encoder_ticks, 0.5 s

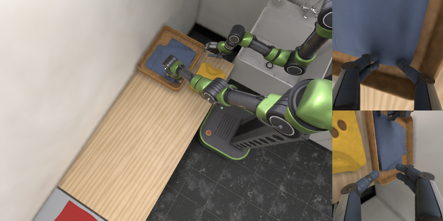R joints -3 -16 115 9 -95 -3, 459 -162 167, 68 20 -71, 72 0 69, 36, tips 0 -27 146, 12 26 147, -12 26 147. L joints -17 33 36 9 -92 13, 588 56 40, 26 -5 -96, -97 2 -26, 36, tips 0 27 145, 12 -26 147, -12 -26 146. Torso joints 788. Base. Camera 347 544 1373, 12 -20 -97, -87 -50 0
2014,1865,3356,2147,967,2009,36,0,-27,146,12,26,147,-12,26,147,1859,2419,2459,2146,999,2195,36,0,27,145,12,-26,147,-12,-26,146,788,0,0,2048

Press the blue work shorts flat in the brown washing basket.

2014,1865,3357,2147,967,2009,36,0,-28,146,12,26,147,-12,27,147,1859,2423,2446,2145,1008,2194,36,0,28,146,12,-26,147,-12,-26,146,788,0,0,2048
